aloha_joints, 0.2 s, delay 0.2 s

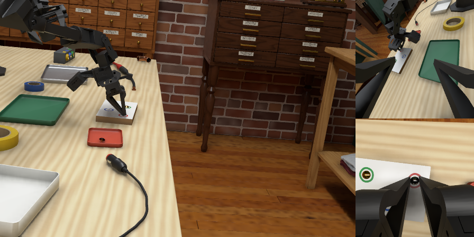R joints 49 47 56 -21 65 -119, 503 -65 30, 38 -5 -92, -9 -100 1, 15. L joints 41 -13 132 81 25 59, 315 139 190, 31 -81 -49, -91 -11 -39, 66. Camera 283 -1349 422, 27 92 -29, 96 -25 10
[0.714, -0.230, 2.297, 1.407, 0.429, 1.024, 1.00, 0.848, 0.823, 0.984, -0.361, 1.127, -2.083, 0.22]

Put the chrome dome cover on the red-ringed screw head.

[0.714, -0.230, 2.297, 1.407, 0.429, 1.024, 1.00, 0.830, 0.804, 0.981, -0.213, 1.298, -1.821, 0.20]
